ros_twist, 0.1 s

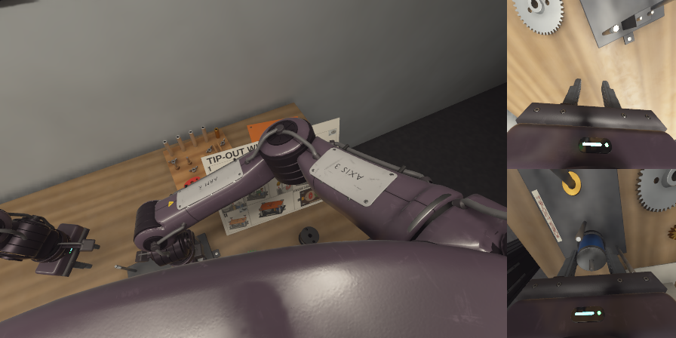R 245 144 916, 1 -1 -100, 100 5 0, 51. L 295 416 962, 0 0 -100, -97 26 0, 39. Base. Head -10 60. Camera 120 -8 1615, 49 -9 -87, -17 -98 0

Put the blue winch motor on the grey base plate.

right_twist: {linear: {x: 0.001, y: -0.024, z: 0.015}, angular: {x: 0.00, y: 0.00, z: 0.00}}
right_gripper: {position: 0.041}
left_twist: {linear: {x: 0.001, y: 0.004, z: -0.002}, angular: {x: 0.00, y: 0.00, z: 0.00}}
left_gripper: {position: 0.039}
cmd_vel: {linear: {x: 0.000, y: 0.000}, angular: {z: 0.00}}
head: {pan: 0.00, tilt: 0.00}
